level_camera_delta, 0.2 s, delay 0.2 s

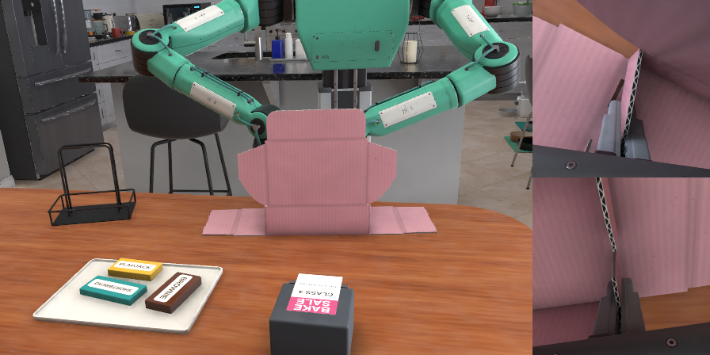R -15 502 1243, 0 100 6, -100 0 4, 2. L 202 525 1156, 6 95 -30, -98 0 -21, 3. Base. Camera 542, -2 33 94, 100 5 0

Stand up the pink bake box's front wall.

R499505497508501500501 L502509499500500499502 B500500500
